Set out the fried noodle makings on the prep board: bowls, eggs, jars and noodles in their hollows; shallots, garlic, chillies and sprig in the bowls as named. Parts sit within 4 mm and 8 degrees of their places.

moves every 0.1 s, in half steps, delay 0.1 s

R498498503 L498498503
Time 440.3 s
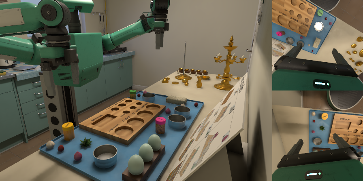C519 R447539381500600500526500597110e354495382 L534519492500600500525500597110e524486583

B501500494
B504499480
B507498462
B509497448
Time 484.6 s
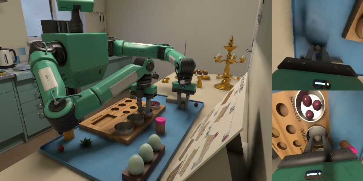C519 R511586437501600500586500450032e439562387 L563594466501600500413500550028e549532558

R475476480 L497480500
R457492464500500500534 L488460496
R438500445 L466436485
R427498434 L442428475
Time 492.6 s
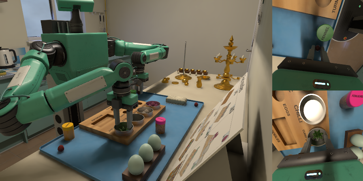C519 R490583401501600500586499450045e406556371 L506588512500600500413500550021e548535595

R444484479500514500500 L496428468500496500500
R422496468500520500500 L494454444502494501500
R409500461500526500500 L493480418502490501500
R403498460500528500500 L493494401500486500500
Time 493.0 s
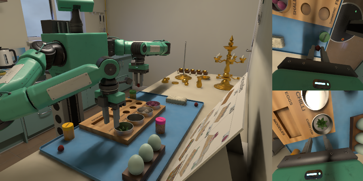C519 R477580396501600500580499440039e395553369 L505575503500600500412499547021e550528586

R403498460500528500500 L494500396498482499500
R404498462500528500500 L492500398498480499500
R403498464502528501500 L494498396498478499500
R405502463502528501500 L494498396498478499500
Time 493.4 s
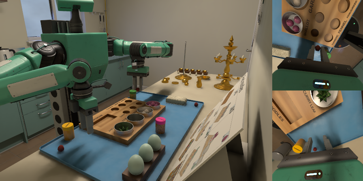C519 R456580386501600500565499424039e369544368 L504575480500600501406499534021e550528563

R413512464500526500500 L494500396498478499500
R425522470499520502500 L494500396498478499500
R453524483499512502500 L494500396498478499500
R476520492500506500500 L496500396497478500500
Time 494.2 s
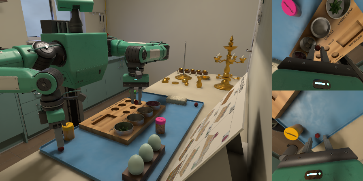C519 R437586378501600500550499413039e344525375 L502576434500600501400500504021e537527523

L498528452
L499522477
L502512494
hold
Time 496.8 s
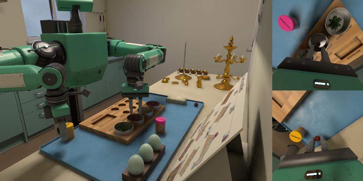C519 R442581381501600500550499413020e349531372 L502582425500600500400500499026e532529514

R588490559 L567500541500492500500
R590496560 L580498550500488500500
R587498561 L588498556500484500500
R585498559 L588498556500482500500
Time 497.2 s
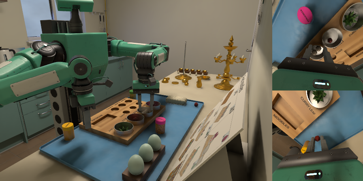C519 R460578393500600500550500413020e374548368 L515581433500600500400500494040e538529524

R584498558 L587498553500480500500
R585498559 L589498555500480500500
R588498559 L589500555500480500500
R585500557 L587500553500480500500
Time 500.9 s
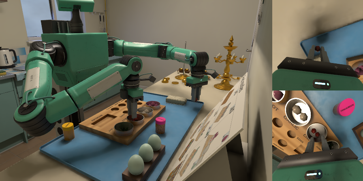C519 R498580419501600500549500413025e422561378 L580584471502600500414501449020e550530561

R501466454499500502537 L419474448502488501500
R501486427 L413492442500484500500
R503494408 L413498442499482502500
R504498402 L412498444499482502500
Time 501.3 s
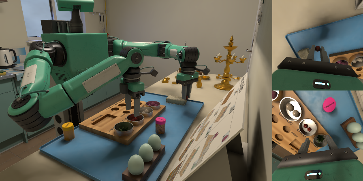C519 R499573406500600500549500413062e420555375 L563579459501600501420501440020e549528553

R504498402 L411498445500480500500
R502498402 L414500445500480500500
R503496401 L414500445500480500500
R504496399 L412498444498480499500
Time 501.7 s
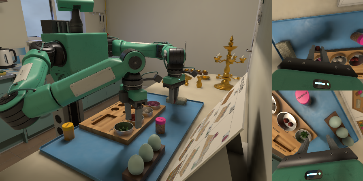C519 R500573384500600500549500413062e414551372 L544579446501600501430501429020e545528541

R504498402 L414498445498482499500
R504498402 L413498447499482502500
R505498408498500499500 L414500448499482502500
R504500416 L414500445500482500500
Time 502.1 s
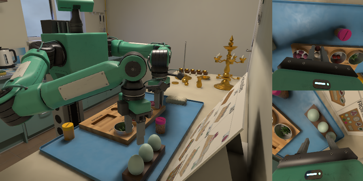C519 R501573362500600500549500413062e413547370 L526579433501600501440501420020e540529527

R505502432 L416500446500484500500
R503502458 L422502451498488499500
R500502483 L438506463498492499500
L462506480
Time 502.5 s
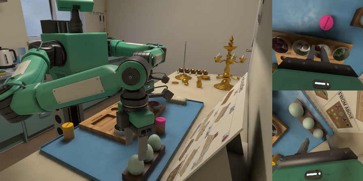C519 R502574349500600500549500413062e414544370 L508580421501600501449501414020e531529513

L483506493
L493502500499500502500
hold
L500498503
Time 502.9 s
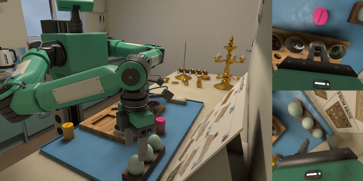C519 R502575349500600500549500413062e414544370 L505582419501600500450501413020e528530509

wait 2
R500498503
R499516502 L498510503
R500536500 L498524503
R499550502 L499534502
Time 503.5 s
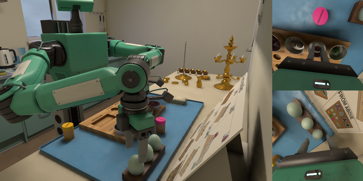C519 R502577349501600500549499413062e414545370 L505583419501600500450501413020e528530510

R499552502 L500536503
R499540502 L499528504
R499524502 L500516503
R499510504 L500506503
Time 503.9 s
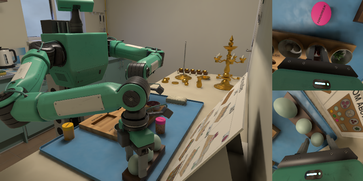C519 R502587348500600500549500413062e413549371 L505590419501600500450501413020e528534510

R499502504501500498480 L498500503498500499510
L498498503498500499505
hold
L500498503
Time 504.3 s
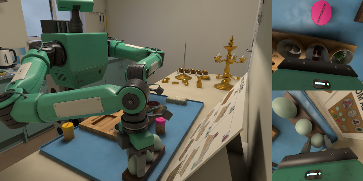C519 R502588349501600500549500413044e412550371 L505591419501600500450500413025e528535510

R499496502
R499486502499500502497 L500486503
R499472502 L499472502
R499444504 L499456504
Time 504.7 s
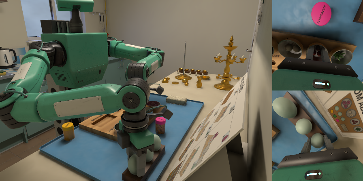C519 R502587348500600500549500413044e413549371 L505589419501600500450500413025e528534510

R498414506 L501448506
R497416515 L513460519
R496438529 L526482536500500500540
R496468554 L543496556499500502540
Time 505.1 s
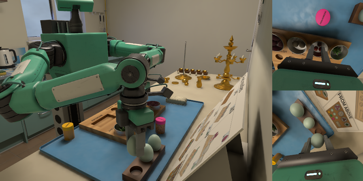C519 R502572350501600500549500413044e414543370 L507581422501600500450500413027e529529511

R492486576 L559498572499498502532
R490496592 L565498581
R487498599 L567498585
R486498601 L565498584503498500500
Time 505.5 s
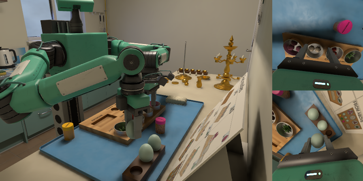C519 R500569367500600499549499413044e412544369 L519581437501600499451499413070e539530526

R487498599 L565498581
R489498601 L566498583500498500500
R488498605 L567498585500498500500
R488498605 L567498585500496500500
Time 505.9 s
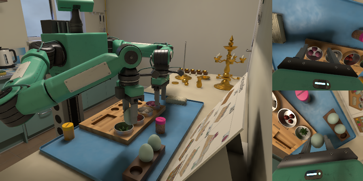C519 R497569388500600499549499413044e412548370 L534581455501600499452500412070e547530545

R488498602 L568498584
R487498599 L566498583
R489498601 L565500581
R489498601 L561506579500498500500
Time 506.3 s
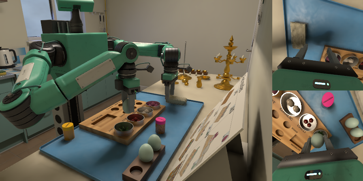C519 R494569410500600499549499413044e417551372 L548581473501600499453500412070e550530565

R489500601 L556514573
R487510599 L541518552
R488522598 L523518529
R489544583 L509510511
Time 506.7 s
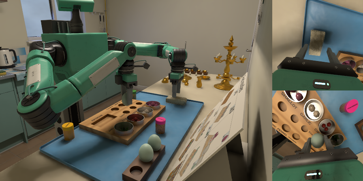C519 R492571431500600499549499413044e426554377 L559584487500600499454499411070e550531580

R489562569
R490556547 L497498500
R494534525
R499514509501500498500
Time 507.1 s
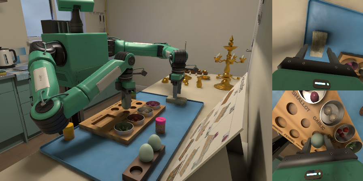C519 R490583444500600499549500413044e431562382 L559585488501600499454500411070e550532581

hold
hold
R499498502
hold
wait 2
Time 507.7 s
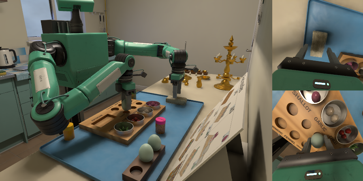C519 R490584445500600500549500413044e431563383 L559585488501600499454500411070e550532581

R497498500
hold
R496500502
R498506503
R499512502
R497514500
R497512500
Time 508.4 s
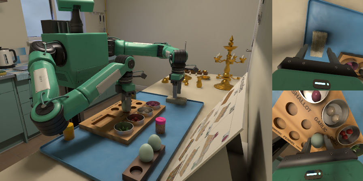C519 R490586445500600500549500413044e430564383 L559585488501600499454500411070e550532581

R499510502
R499506502
hold
R497500500500498500509
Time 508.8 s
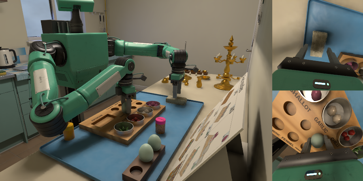C519 R490588445500600500549500413044e429565383 L559585488501600499454500411070e550532581

hold
hold
hold
R500492500
R500480500
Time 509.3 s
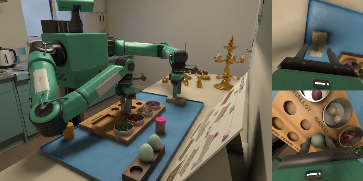C519 R490588445500600500550500413053e429565383 L559585488501600499454500411070e550532581

R499462502
R497436500
R500428497
R504450488
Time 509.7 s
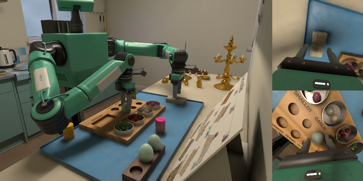C519 R490580445500600500550500413053e432561383 L559585488501600499454500411070e550532581

R511476468499500502509
R521490436
R531498414
R534500401
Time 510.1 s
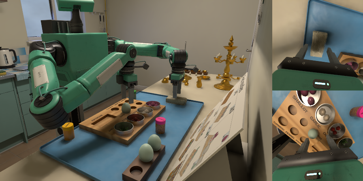C519 R493573438500600500550500413062e432556380 L559585488501600499454500411070e550532581

R537498398
R538496399
R537498398
R536498400
